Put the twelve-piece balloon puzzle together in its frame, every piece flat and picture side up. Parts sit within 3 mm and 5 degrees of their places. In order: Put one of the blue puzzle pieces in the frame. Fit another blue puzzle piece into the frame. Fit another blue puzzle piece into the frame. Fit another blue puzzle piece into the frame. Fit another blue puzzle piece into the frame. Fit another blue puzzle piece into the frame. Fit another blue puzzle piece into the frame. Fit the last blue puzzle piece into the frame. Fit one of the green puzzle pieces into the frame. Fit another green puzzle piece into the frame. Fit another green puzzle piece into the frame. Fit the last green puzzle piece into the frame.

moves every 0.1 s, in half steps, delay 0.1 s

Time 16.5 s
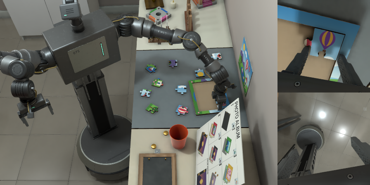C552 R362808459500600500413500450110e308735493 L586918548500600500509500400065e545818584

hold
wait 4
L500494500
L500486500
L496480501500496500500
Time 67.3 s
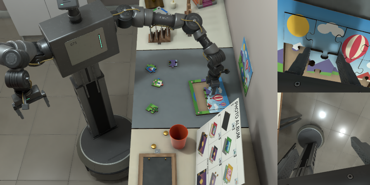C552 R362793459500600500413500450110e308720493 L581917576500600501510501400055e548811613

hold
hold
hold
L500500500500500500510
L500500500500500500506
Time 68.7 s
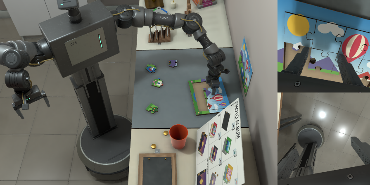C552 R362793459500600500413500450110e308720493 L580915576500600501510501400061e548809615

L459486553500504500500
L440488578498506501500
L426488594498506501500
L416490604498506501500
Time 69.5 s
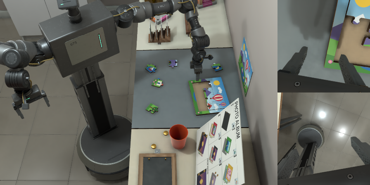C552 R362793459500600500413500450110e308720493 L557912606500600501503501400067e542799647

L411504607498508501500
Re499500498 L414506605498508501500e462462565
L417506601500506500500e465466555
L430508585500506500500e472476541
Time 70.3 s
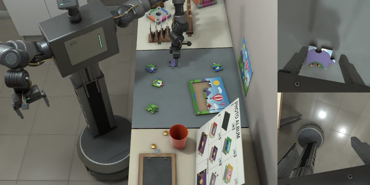C552 R361793459500600500413500450110e308720493 L528914641500600500494500400067e531787668

L498510504
hold
hold
hold
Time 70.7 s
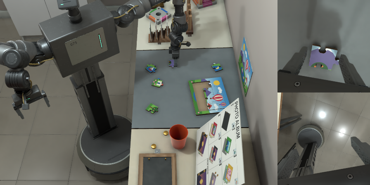C552 R362793459500600500413500450110e308720493 L527916642499600500494500400067e532788667

L501506497501500497500
L501512497
L500516500
L501516502
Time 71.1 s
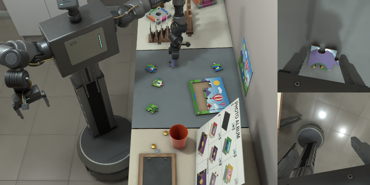C552 R362793459500600500413500450110e308720493 L527917641500600500493500400067e533789666

L500512500500498500500
L497506499500498500484
hold
hold
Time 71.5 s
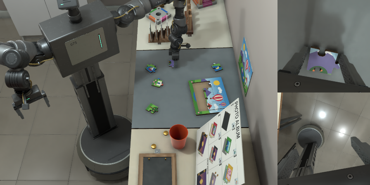C552 R362793459500600500413500450110e308720493 L527920642500600500494500400066e534791664

hold
hold
L500492500500500500493
L502486499500500500504
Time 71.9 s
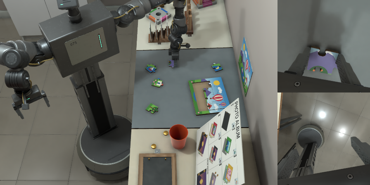C552 R362793459500600500413500450110e308720493 L527919642501600500494500400055e534791664

L505480497
L511480488
L527478472500498500500
L546478451500496500500
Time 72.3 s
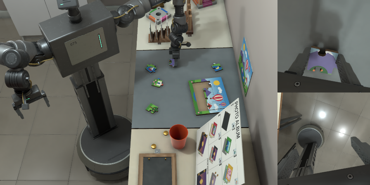C552 R362793459500600500413500450110e308720493 L529916640501600500494500400055e533789666

L571480430500494500500
L585484412501492502500
L596486403500492500500
L596488400500492500500
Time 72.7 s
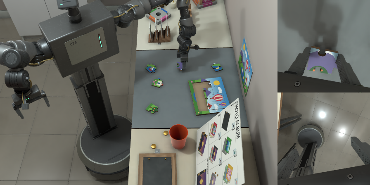C552 R362793459500600500413500450110e308720493 L542912626500600500499500400055e535791663

L598490399502492499500
L598494399500490500500
L597498402500492500500
L592500405500492500500
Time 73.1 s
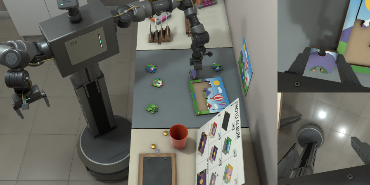C552 R362793459500600500413500450110e308720493 L564911605500600500505500400055e543800645

L580504416502494499500
L562508435501494497500
L540514460
L521516481
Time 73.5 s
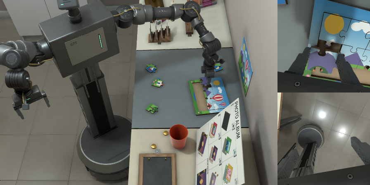C552 R362793459500600500413500450110e308720493 L576912592500600500509500400055e546805633

L508516494
L502514499500500500500
L500510500
hold
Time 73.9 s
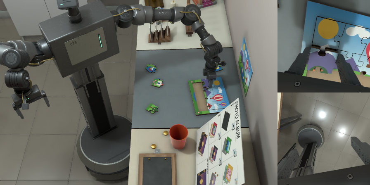C552 R362793459500600500413500450110e308720493 L578915590500600500509500400055e547808628

hold
hold
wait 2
L500500500
hold
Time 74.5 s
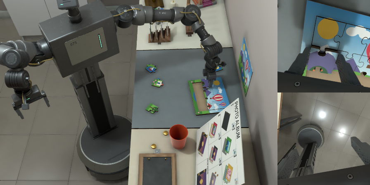C552 R362793459500600500413500450110e308720493 L578915590500600500509500400055e547808628

hold
L500502500500498500500
hold
L501506502499498498500
L500506500
L498508501
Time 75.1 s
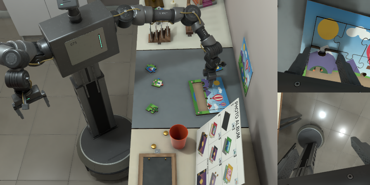C552 R362793459500600500413500450110e308720493 L578916590501600500510500401055e547809627

L498506501
L500506500
L500506500
hold
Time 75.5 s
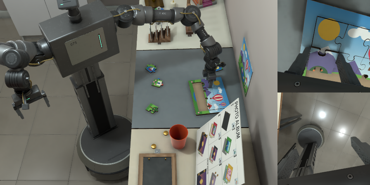C552 R362793459500600500413500450110e308720493 L578917590501600500510500401055e547809627

hold
hold
L500498500500500500510
L500498500500500500506
hold
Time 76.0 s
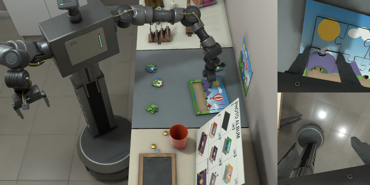C552 R362793459500600500413500450110e308720493 L578918590501600500510500401055e547810627

L500500500
hold
hold
L500494500
L500488500
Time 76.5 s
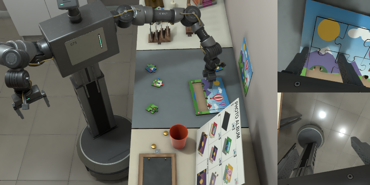C552 R362793459500600500413500450110e308720493 L578918590501600500510500401061e547809627

L496484501
L484484501500502500506
L461484503500508500500
L439484506501512502500e497476531
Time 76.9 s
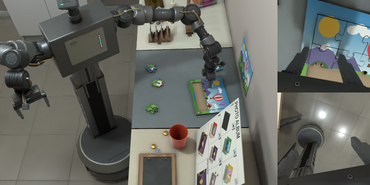C552 R362793459500600500413500450110e308720493 L576915590501600500509500400061e547808629

L409486509501516502500
L390488510500518500500
L374492511500522500500
L371494511501522502500
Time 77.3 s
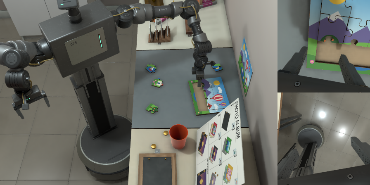C552 R362793459500600500413500450110e308720493 L555912592501600500496500400067e545803638

L370496512501524502500
L371498511501524502500
L371502511499522503500
L370504509499522503500
